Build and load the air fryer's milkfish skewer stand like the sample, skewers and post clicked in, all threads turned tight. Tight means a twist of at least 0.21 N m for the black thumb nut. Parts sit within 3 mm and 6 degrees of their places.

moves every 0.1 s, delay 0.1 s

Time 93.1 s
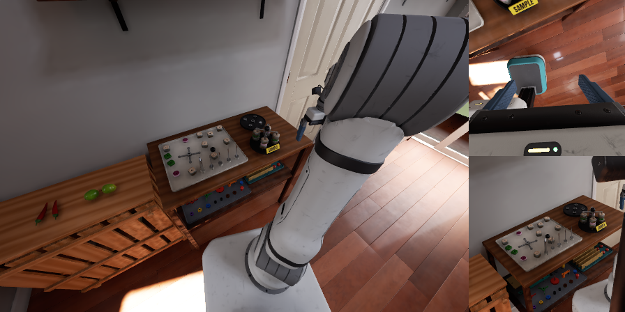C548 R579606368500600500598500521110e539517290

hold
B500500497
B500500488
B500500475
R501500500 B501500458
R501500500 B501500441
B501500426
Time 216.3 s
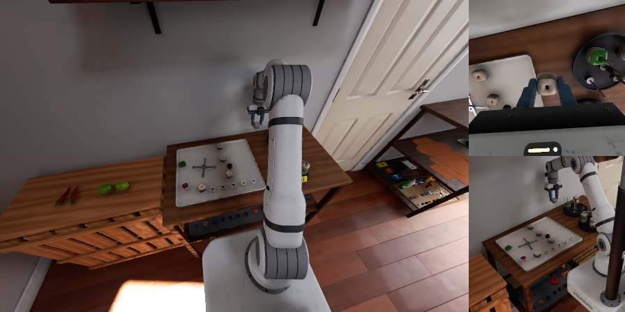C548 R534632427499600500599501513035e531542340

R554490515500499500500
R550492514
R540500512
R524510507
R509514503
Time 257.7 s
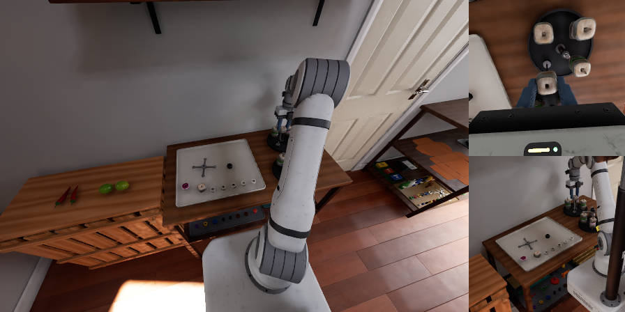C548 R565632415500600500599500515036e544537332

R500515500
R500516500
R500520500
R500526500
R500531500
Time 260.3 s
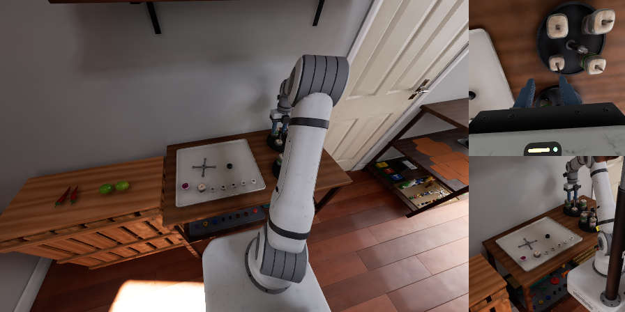C548 R556634411500600500599500516042e540534328

R448508471500497500500
R448509471499496500500
R449508471499497500500
R449509471500497501500
R448509471500497501500
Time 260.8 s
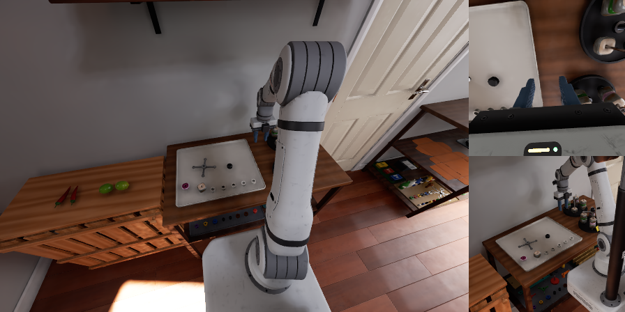C548 R528637395501600500598499522042e527526316

R448509471500497500500
R448509472500497500500
R448509472500496501500
R449508471499496501500
R449508471499497500500
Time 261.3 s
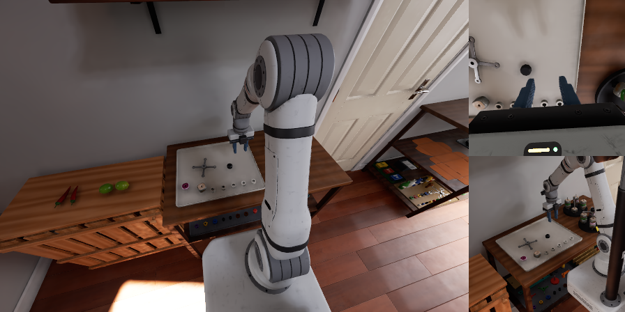C548 R502642381500600501596500528042e518523310

R448509471500497500500
R448509471500497501500
R449509471500496501500
R449509472
R448509472499497500500
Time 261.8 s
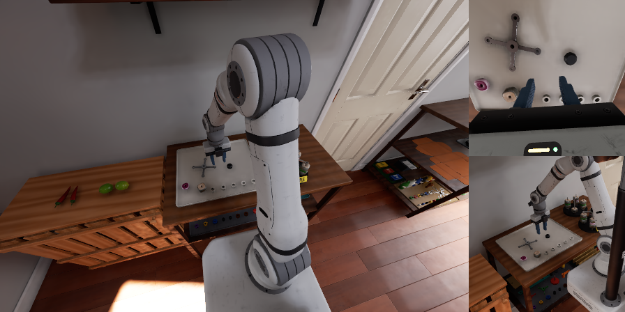C548 R479646368500600501595499533042e510523307

R448509472499497501500
R448509472500496501500
R449509472500497501500
R451508473500497500500
R461511479500497500500
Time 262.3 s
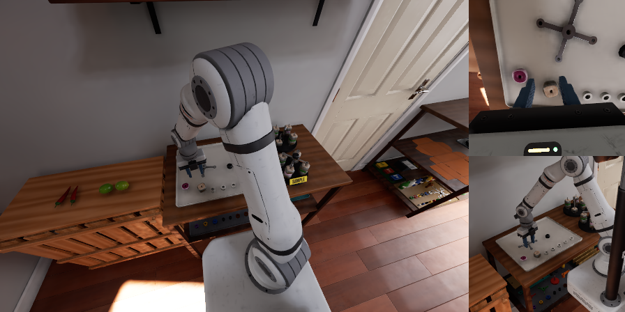C548 R453650354500600501593499538042e497526305

R475515487
R489514494
hold
R500502500
hold
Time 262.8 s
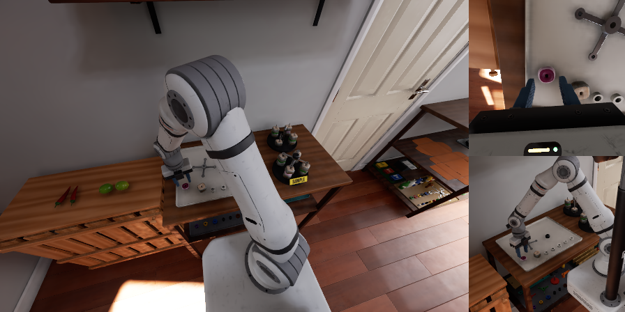C548 R441656347501600501592499540042e489529305

hold
R500507500
R500514500499499501500
R500518500
R500516501
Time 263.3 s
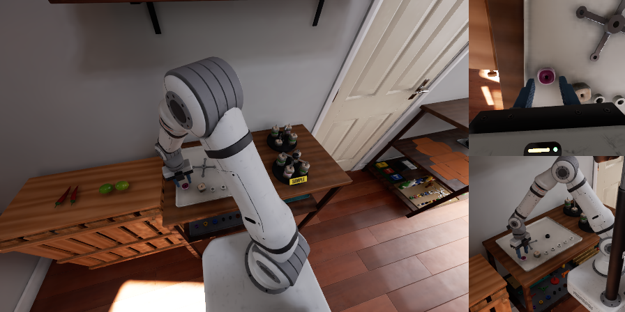C548 R441660347500600500591500541042e487531307

R500513500
R500511500
hold
R500502500
hold
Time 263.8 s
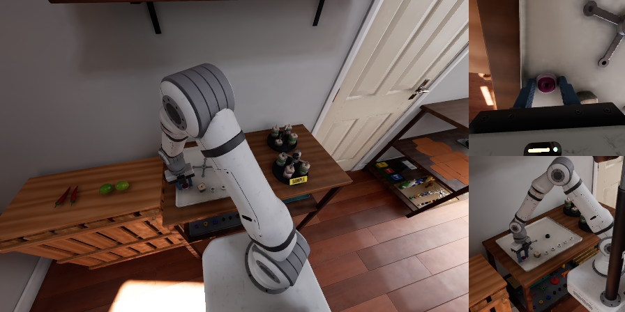C548 R441665347500600499591500541042e485533309

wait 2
R500500500500500500497
R500500500500500500496
hold
R500500500500500500497
hold
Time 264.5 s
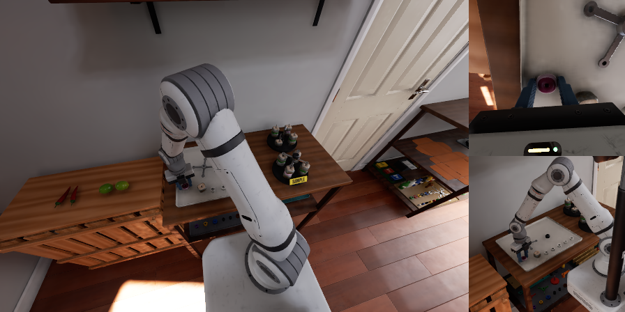C548 R441665347500600500591501541038e485533309

R500500499500500500497
hold
hold
R501493501
R502481501
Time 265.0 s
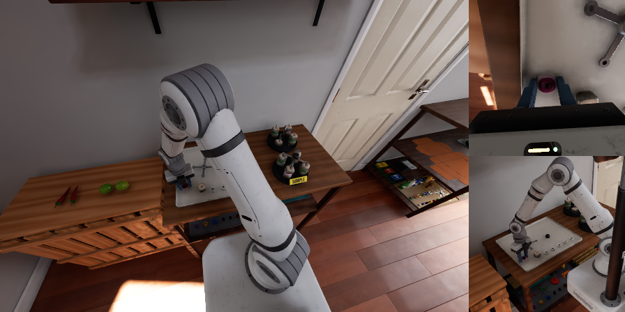C548 R441665347500600500591501541034e485533309

R511473506
R528474515500502500500
R542480523500503500500
R549485528500503500500
R551487528500503499500
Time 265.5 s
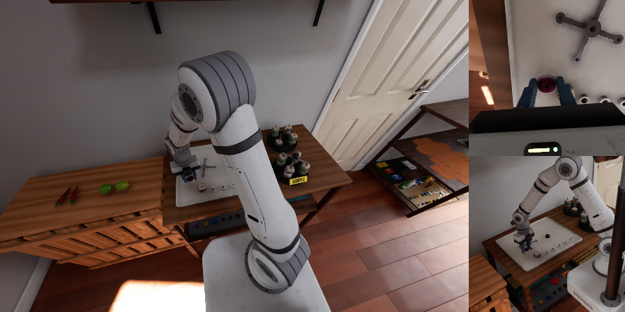C548 R451655353499600500592501539034e494528307

R552488528500504499500
R552489529500504499500
R552489529500503500500
R552489529500503500500
R552488529501503499500
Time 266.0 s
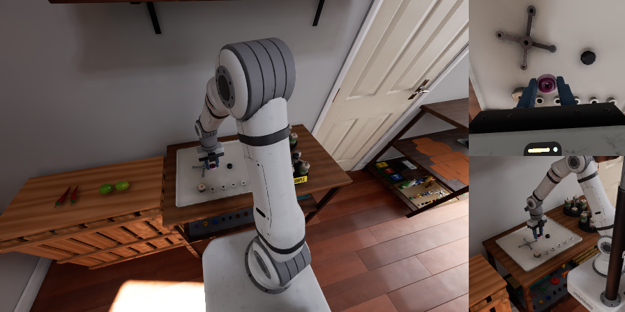C548 R476649367499600499594501534034e508524309

R552488529501503499500
R551488529500503499500
R552489529500504500500
R552489529500504500500
R552488529500504499500
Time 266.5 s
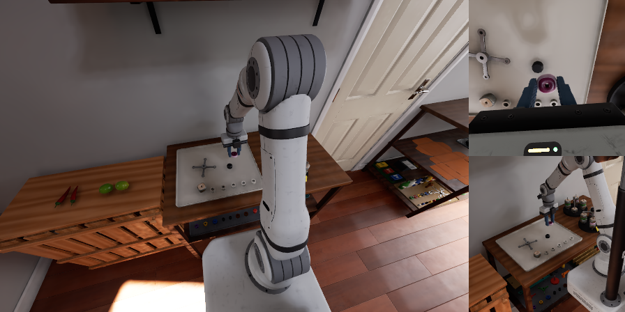C548 R502643381499600499596501528034e519524312

R551488528500503499500
R551489528500503499500
R552489529501503500500
R552488529501504499500
R551488529500504499500
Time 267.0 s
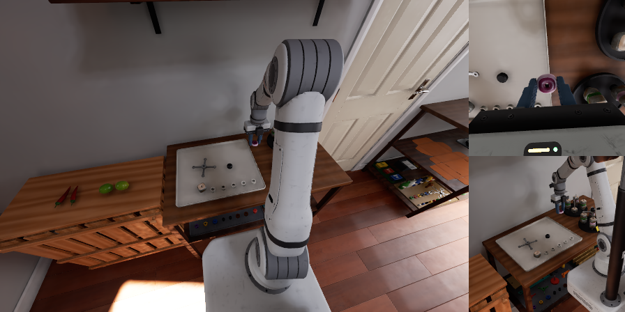C548 R528638395499600500597501523034e529526318

R551488528500503499500
R552489529500503500500
R550490528500503500500
R547492526500503500500
R536500520500503499500
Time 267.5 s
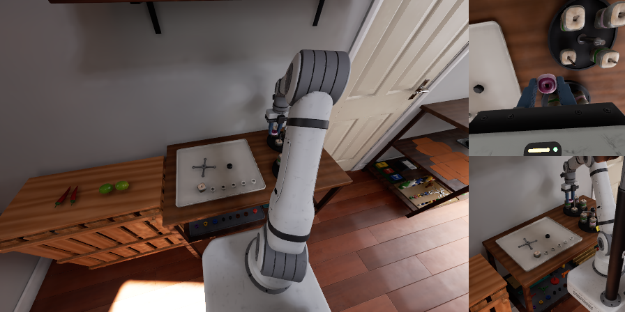C548 R556631411499600499599501516034e541534329

R522510512
R509514505
R502509501501500500500
hold
hold
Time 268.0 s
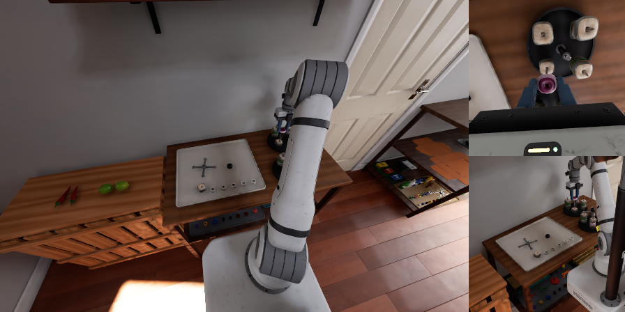C548 R565635415500600499599500514034e545538333

hold
R500506501
R500511500
R500516500
R500517500
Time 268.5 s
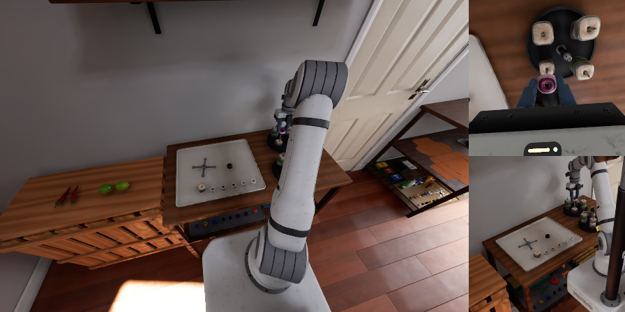C548 R565637415500600500599500514034e545538333

R500522500
R500526500
R500526500
R500521500
R500514500
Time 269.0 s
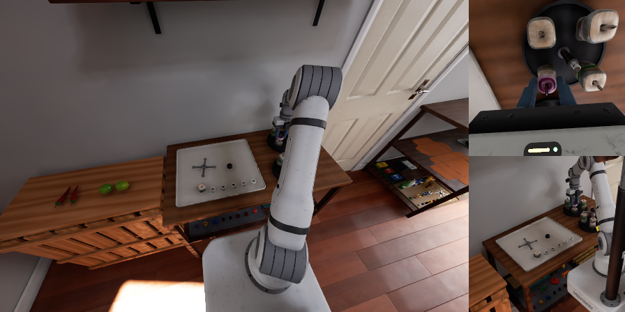C548 R565649415500600500599500514034e546543338

R500510500
R500505500
hold
hold
R500500500500500500517
hold
